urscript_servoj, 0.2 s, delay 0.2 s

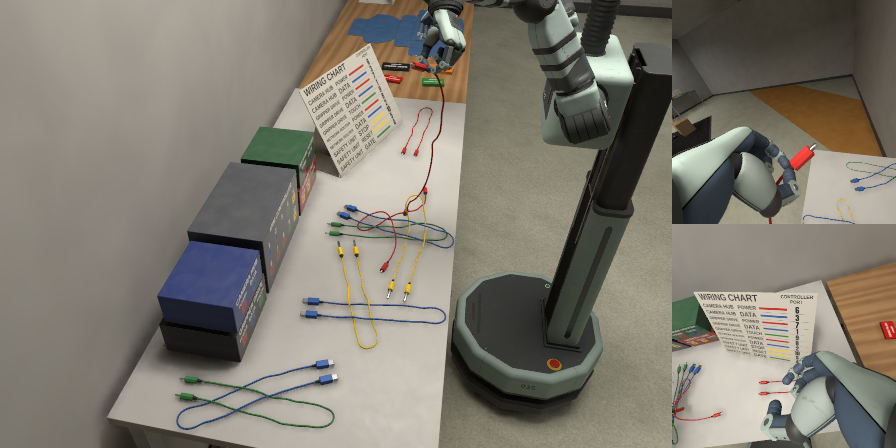R joints 151 14 -43 93 -65 -40 64, 476 -307 1149, -11 84 -53, 65 -35 -68, 14, tips 14 20 91, 14 58 92, 5 37 62, -8 34 56. L joints 151 -10 -37 61 72 -69 44, 432 466 1391, 39 36 -85, 68 -73 0, 0, tips 14 -30 91, 16 -43 92, 5 -37 53, -8 -36 47. Torso joints 761. Base. Camera 381 1477 1867, 17 -74 -65, -98 -21 -1
servoj([2.6313, 0.2409, -0.7512, 1.6311, -1.1385, -0.7061, 1.1167]) # right
rq_move(210) # right
set_thumb([0.014, 0.020, 0.091]) # right
set_index([0.014, 0.058, 0.092]) # right
set_middle([0.005, 0.037, 0.062]) # right
set_ring([-0.008, 0.034, 0.056]) # right
servoj([2.6440, -0.1782, -0.6397, 1.0644, 1.2533, -1.2011, 0.7625]) # left
rq_move(255) # left
set_thumb([0.014, -0.030, 0.091]) # left
set_index([0.016, -0.043, 0.092]) # left
set_middle([0.005, -0.037, 0.053]) # left
set_ring([-0.008, -0.036, 0.047]) # left
set_torso([0.761])
set_base([0.000, 0.000, 0.0000])

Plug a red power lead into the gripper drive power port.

set_thumb([0.014, 0.021, 0.091]) # right
set_middle([0.006, 0.036, 0.063]) # right
rq_move(254) # left
set_thumb([0.015, -0.035, 0.088]) # left
set_index([0.017, -0.038, 0.089]) # left
set_ring([-0.008, -0.036, 0.048]) # left
set_base([0.000, 0.000, -0.0004])
